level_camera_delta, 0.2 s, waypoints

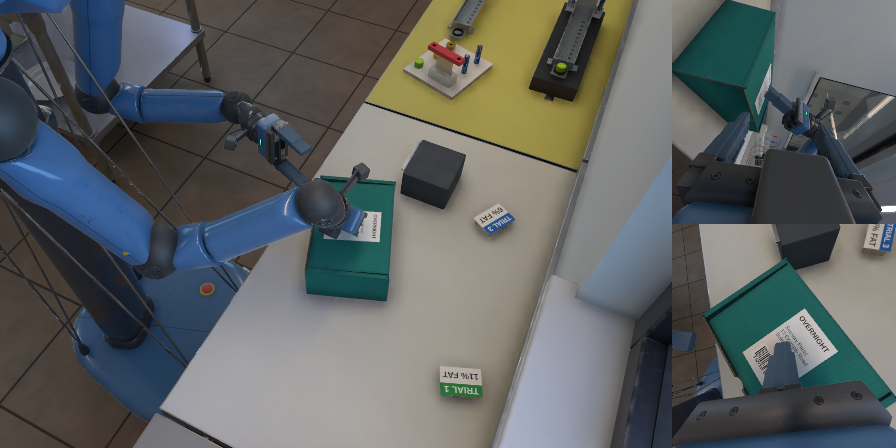R 29 953 707, 27 85 46, 86 1 -51, 0. L -71 912 820, 68 6 -73, 7 -100 -1, 94. Base. Camera 1900, 0 81 59, 100 0 0

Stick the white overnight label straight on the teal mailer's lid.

R501504500500500500501 L501500500 B500500500
